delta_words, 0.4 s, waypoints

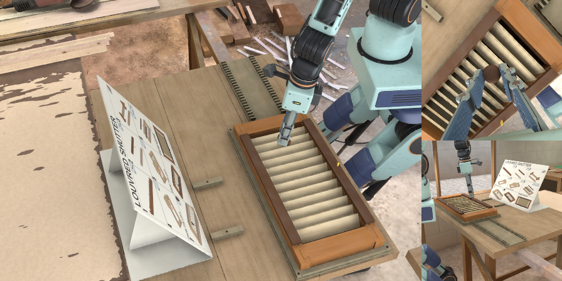R 165 935 904, -14 99 5, 25 -1 97, 30. Camera 1056, -2 73 69, 100 2 0

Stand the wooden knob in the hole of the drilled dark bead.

R right 100 up 4 near 35 tipaway 5 cw 1 tipleft 20 close 12
